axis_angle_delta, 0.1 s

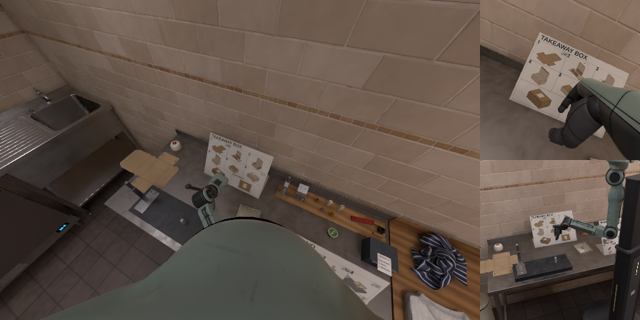R 527 185 139, 23 15 -96, 88 -45 14, 24, tips 19 26 149, 19 86 150, 8 53 90, -13 48 80. Base. Head 6 53. Camera 104 8 963, 60 6 -80, 10 -100 0

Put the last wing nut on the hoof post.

position: 0.6 -4.4 0.3; rotation: 0.00 -0.05 -1.00 9.5; gripper: 2.5; thumb: 0.0 0.0 -0.1; index: 0.0 0.0 0.0; middle: 0.0 0.0 0.0; ring: 0.0 0.0 0.0
base: 0.0 0.0 0.0
